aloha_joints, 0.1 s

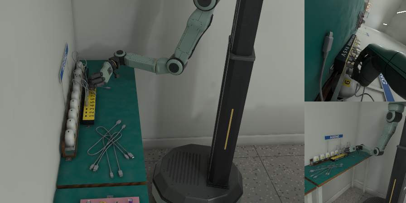R joints 13 12 78 80 -77 -162, 668 107 72, 85 44 -29, -42 90 11, 0, tips 21 47 129, 26 65 131, 8 54 76, -13 51 68. Torso joints 655. Base. Camera 91 1732 1114, 11 -82 -56, -99 -16 4
[0.225, 0.211, 1.359, 1.404, -1.352, -2.835, 0.00, 0.021, 0.047, 0.129, 0.026, 0.065, 0.131, 0.008, 0.054, 0.076, -0.013, 0.051, 0.068, 0.655, 0.000, 0.000, 0.000]

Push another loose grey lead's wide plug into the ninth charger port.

[0.217, 0.215, 1.324, 1.406, -1.340, -2.860, 0.00, 0.025, 0.065, 0.118, 0.029, 0.048, 0.120, 0.008, 0.054, 0.077, -0.013, 0.051, 0.067, 0.655, 0.000, 0.000, 0.000]
